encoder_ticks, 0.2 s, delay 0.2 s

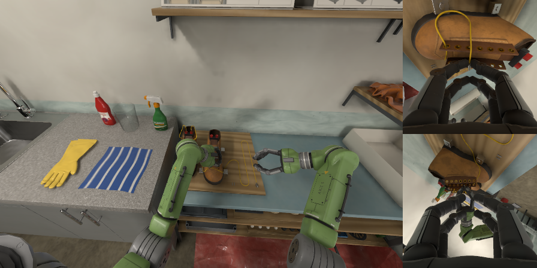R joints 30 -10 71 55 122 -144 -145, 523 -202 218, 30 81 -50, -83 -4 -56, 13, tips 18 -15 147, 18 15 147, -18 15 146, -18 -15 147. L joints -19 -2 41 87 46 -102 -129, 591 -34 150, 53 -44 -72, 83 8 56, 0, tips 18 7 147, 18 -9 147, -18 -6 146, -18 6 146. Torso joints 673. Base. Camera 116 13 728, 74 4 -67, 6 -100 1
2392,1929,2860,2671,3440,414,396,13,18,-15,147,18,15,147,-18,15,146,-18,-15,147,1835,2028,2511,3037,2568,888,578,0,18,7,147,18,-9,147,-18,-6,146,-18,6,146,673,0,0,2048

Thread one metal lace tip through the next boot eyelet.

2392,1929,2860,2670,3441,413,397,14,18,-14,147,18,15,147,-18,15,146,-18,-15,147,1825,1999,2485,3055,2539,940,554,0,18,-3,142,18,7,140,-18,6,140,-18,-6,140,673,0,0,2048
